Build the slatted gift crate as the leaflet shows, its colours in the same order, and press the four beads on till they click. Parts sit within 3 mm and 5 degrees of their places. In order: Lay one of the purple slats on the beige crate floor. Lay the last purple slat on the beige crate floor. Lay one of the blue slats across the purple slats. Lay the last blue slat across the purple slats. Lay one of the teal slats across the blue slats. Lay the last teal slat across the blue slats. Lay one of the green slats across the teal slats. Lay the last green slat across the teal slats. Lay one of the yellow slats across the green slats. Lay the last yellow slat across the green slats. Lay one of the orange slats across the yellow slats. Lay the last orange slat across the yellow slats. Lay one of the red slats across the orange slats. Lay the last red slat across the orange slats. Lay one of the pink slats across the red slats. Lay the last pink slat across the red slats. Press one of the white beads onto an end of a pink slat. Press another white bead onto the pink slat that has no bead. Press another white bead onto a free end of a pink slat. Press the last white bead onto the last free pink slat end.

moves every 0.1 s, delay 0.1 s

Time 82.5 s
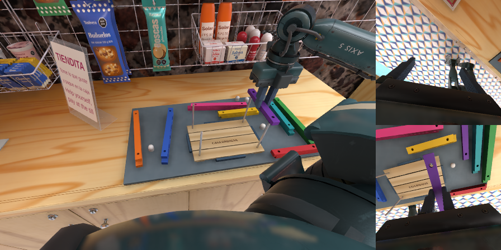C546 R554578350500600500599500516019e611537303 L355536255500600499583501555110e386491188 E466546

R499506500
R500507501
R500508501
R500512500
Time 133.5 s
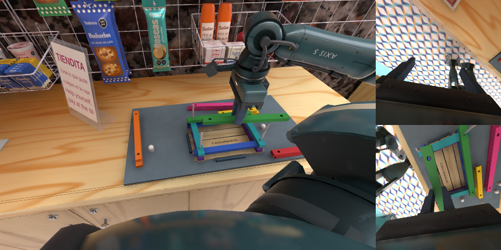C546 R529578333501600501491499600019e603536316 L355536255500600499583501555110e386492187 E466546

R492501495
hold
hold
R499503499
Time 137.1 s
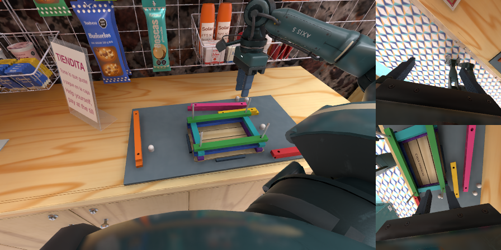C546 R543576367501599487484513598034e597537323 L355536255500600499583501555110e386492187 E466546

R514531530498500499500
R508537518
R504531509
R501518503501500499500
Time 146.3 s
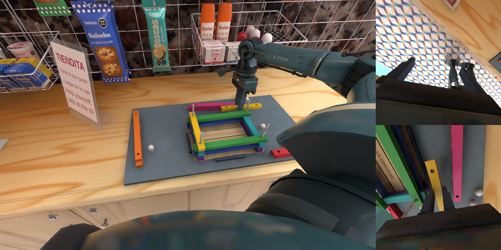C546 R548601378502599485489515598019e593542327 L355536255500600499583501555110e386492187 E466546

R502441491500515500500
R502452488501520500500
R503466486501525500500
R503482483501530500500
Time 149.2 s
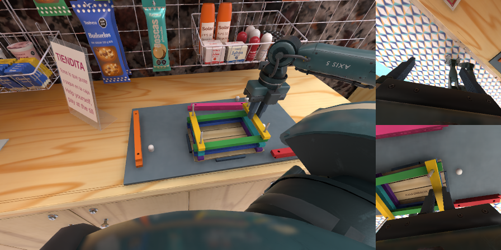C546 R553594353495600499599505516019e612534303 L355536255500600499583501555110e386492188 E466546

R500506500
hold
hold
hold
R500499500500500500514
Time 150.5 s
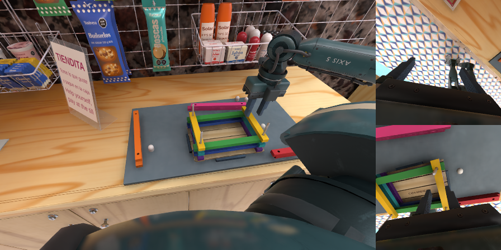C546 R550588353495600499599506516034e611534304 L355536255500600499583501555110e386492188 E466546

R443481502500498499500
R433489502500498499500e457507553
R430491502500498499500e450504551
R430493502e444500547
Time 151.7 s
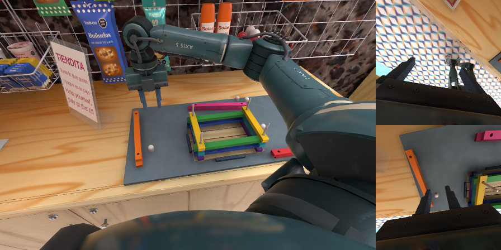C546 R465585356500600499597501524034e543539346 L355536255500600499583501555110e386492187 E466546

R460512501
R478507501
R492503502
R499501502500500500500
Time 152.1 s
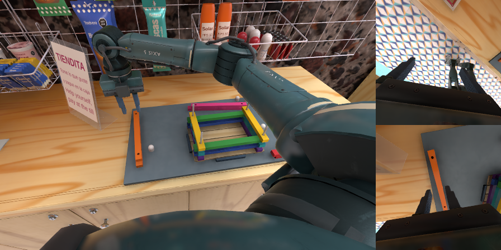C546 R450589356500600500597500525034e524541344 L356536255500600499583501555110e386492188 E466546

hold
R500500500
R500507500
R500521500
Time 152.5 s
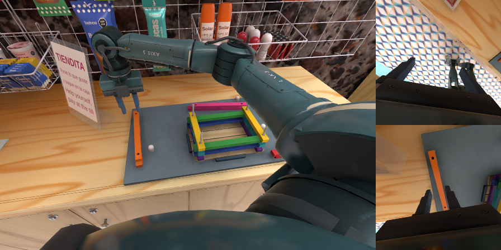C546 R450590356500600500597500525034e524541343 L355536255500600499583501555110e386492188 E466546

R500535500
R500546500
R500541500
R500525500
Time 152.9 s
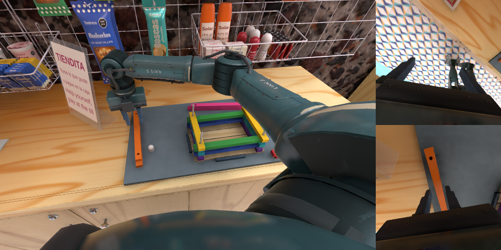C546 R450606356501600499597500525034e524547343 L355536255500600499583501555110e386492187 E466546

R499510500500500501466
R500504500
hold
hold
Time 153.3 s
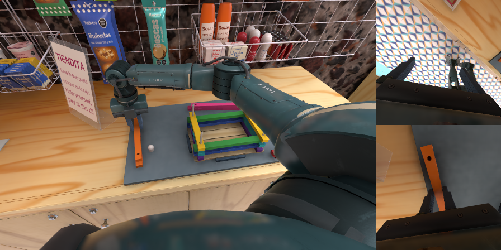C546 R450610356500600499597500525020e524551342 L355536255500600499583501555110e386492188 E466546

hold
hold
R501491500501499500500
R504475500501497500500
R516463501500491500500
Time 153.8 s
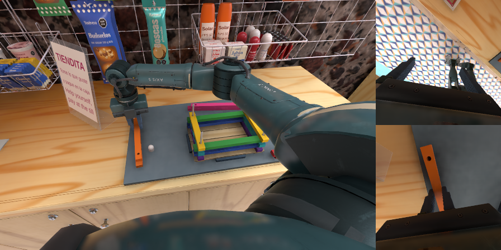C546 R450609356500600500597500526019e524550342 L355536255500600499583501555110e386492187 E466546

R533460502499481500500
R547461503500472499500
R553463503500468499500
R555464503500467499500
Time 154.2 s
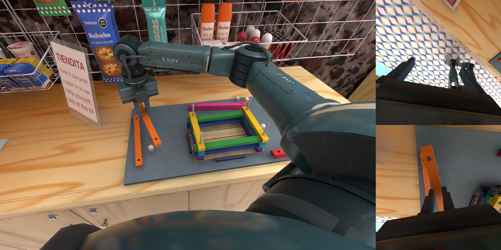C546 R462593357499600500587500550019e537543345 L355536255500600499583501555110e386492187 E466546

R556465504500467499500
R557472504499466499500
R559483504499464499500
R561495504500463499500
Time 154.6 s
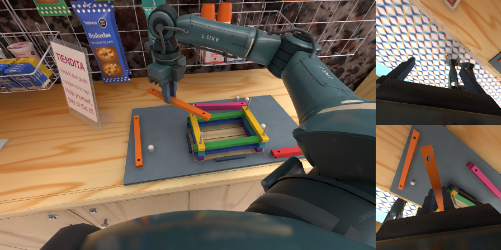C546 R486578359499600500552500585019e559537344 L355536255500600499583501555110e386492188 E466546

R563502504500463499500
R557504503500466499500
R547504503500471499500
R531502502500481499500
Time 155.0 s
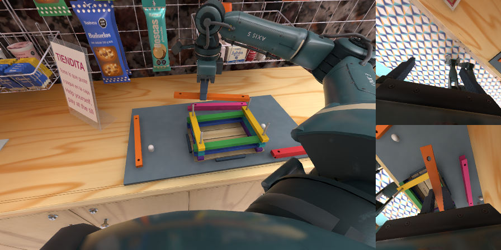C546 R512578360499600500501500600019e582537335 L355536255500600499583501555110e386492187 E466546

R514501501500491499500
hold
hold
hold
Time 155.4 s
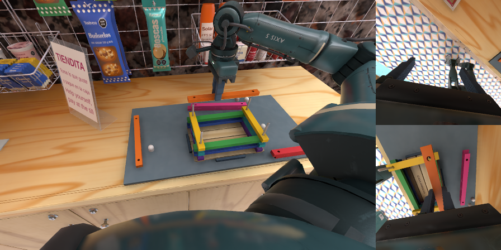C546 R520578361500600500483500599019e588537331 L355536255500600499583501555110e386492187 E466546

R499502499
R498505498500501500500
R499506499
R499506500
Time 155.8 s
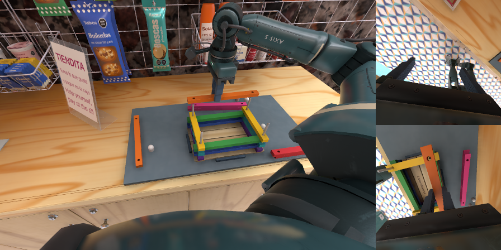C546 R520579361500600500484500599019e588537331 L355536255500600499583501555110e386492187 E466546

R500507500
R500509500
R500515500
R500520500e502500499
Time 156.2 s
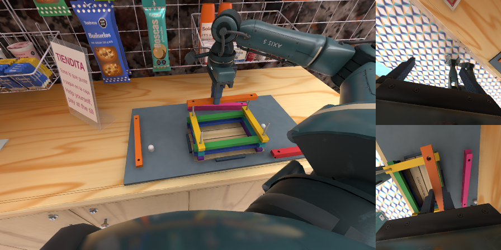C546 R520582361500600500484500599019e588538331 L355536255500600499583501555110e386492188 E466546

R500522500
R500520500
R500515500
R500509500
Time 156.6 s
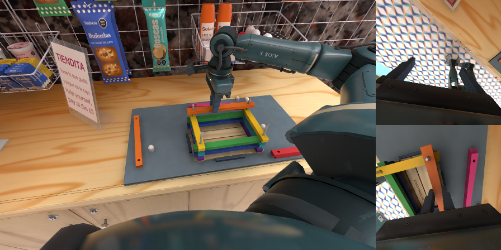C546 R520592361500600500484500599019e589539330 L355536255500600499583501555110e386492187 E466546

R500504500
R500502500
hold
hold
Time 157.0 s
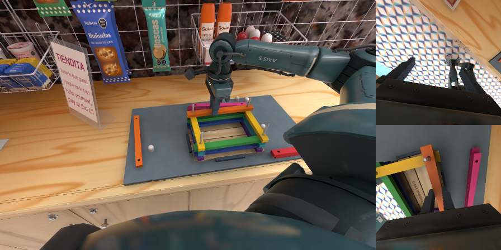C546 R520594361500600500484500599019e589540330 L355536255500600499583501555110e386492187 E466546

R500500500500500500515
R500500500500500500509
hold
hold
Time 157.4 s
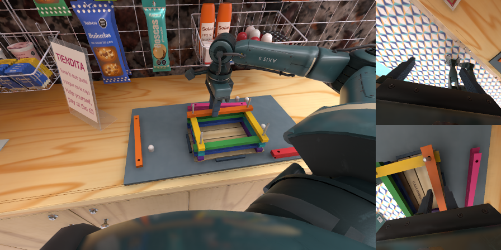C546 R520594361500600500484500599028e589540330 L355536255500600499583501555110e386492187 E466546

R500497500500500500506
R499483500
R495469500500503500500
R479463499500513501500
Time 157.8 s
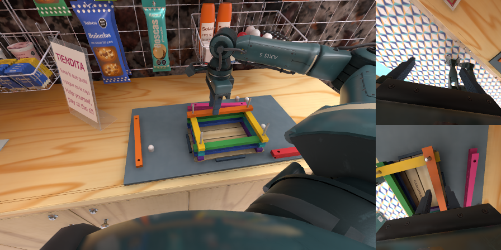C546 R519589361500600500485500599034e589539330 L355536255500600499583501555110e386492187 E466546

R462466497499523500500
R449480497499530500500
R442496497500535500500
R440509496500537500500e448500520
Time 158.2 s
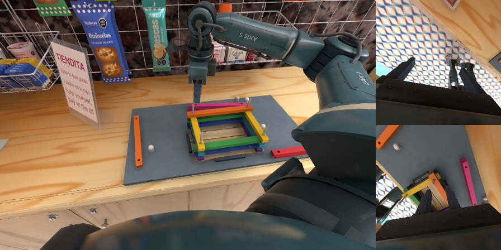C546 R502578360500600500521500598034e576537338 L355536255500600499583501555110e386492187 E466546

R440516496500536501500e448501515
R440518497500536501500
R440520497500537501500
R440520497500537501500
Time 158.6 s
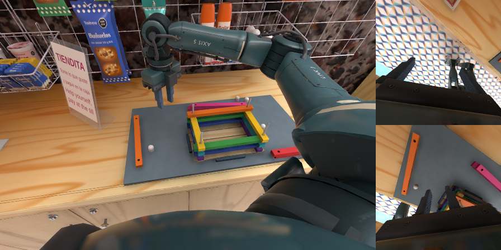C546 R476584358500600499569500572034e553538345 L355536255500600499583501555110e386492187 E466546

R442519496500535500500
R451516497500530500500
R463513498500523501500
R480507500501513501500
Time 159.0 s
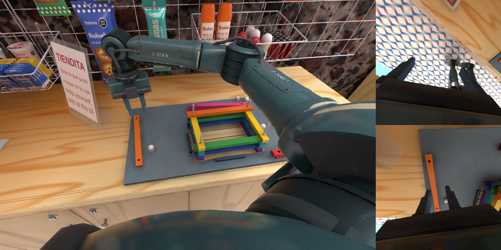C546 R453592356501600499595500532034e529541344 L356536255500600499583501555110e386492188 E466546

hold
hold
hold
R500514497
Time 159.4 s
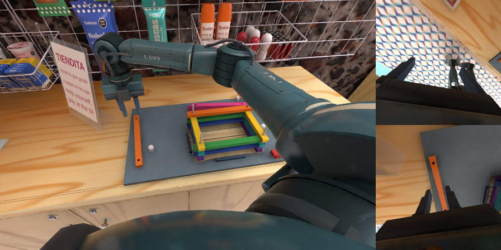C546 R450593356500600500597500525034e524542343 L355536255500600499583501555110e386492187 E466546

R500529494
R501543492
R501546492
R501534494
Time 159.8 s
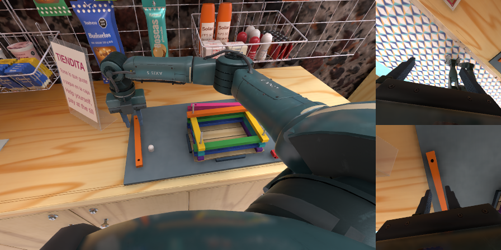C546 R450607354500600500597500525034e524547343 L355536255500600499583501555110e386492187 E466546

R501517498500500500466
R500506500
hold
hold
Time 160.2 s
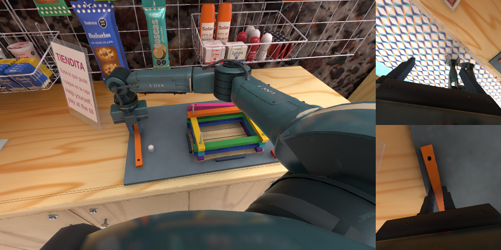C546 R450614353500600500597500525019e525552342 L355536255500600499583501555110e386492188 E466546

R500499500
R502490499500499500500
R506478498500497500500
R516463496500491501500
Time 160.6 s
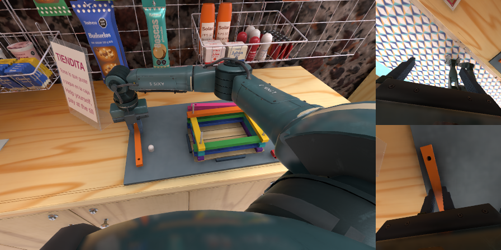C546 R451611352500600500596500526019e525551342 L355536255500600499583501555110e386492187 E466546

R527452493500485500500
R537448489500479500500
R544449486500475499500
R549453485499473499500
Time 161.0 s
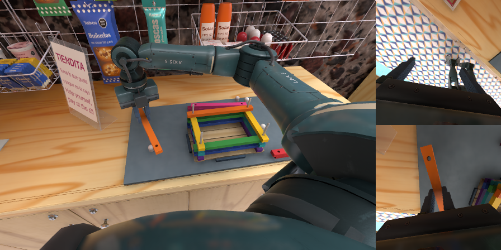C546 R464591349499600501587501550019e537543345 L355536255500600499583501555110e386492187 E466546

R552459485499471499500
R556473484500468499500
R561487482500466499500
R565498481500464499500
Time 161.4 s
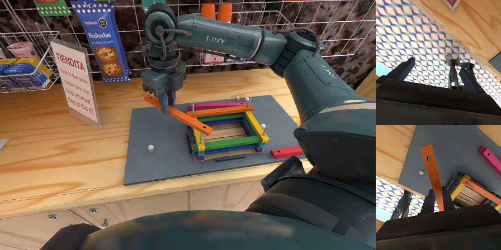C546 R487576342499600500556500583019e558536344 L355536255500600499583501555110e386492188 E466546

R566504480500463499500
R564507480500463499500
R560507481500465498500
R546505485499474498500
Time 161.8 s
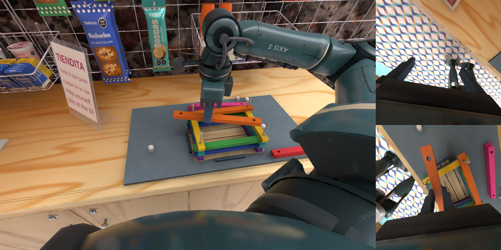C546 R514577334499600501506499600019e585537332 L355536255500600499583501555110e386492187 E466546

R530503491499483499500
R515502496499491499500
hold
R500500500500500500500
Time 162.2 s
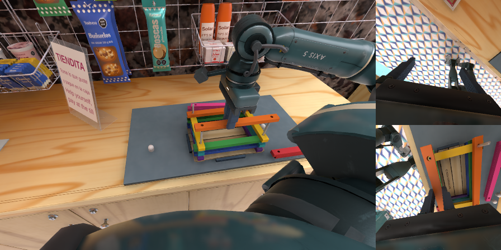C546 R525578330500600499483501599019e599536321 L355536255500600499583501555110e386492188 E466546

hold
hold
R500502500
R500505499
R500506499
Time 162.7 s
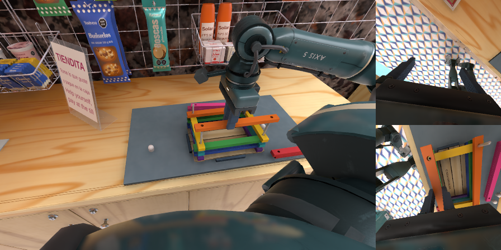C546 R525579330500600500484500599019e599536321 L355536255500600499583501555110e386492187 E466546

R500506500
R500507500
R500509500
R500515500
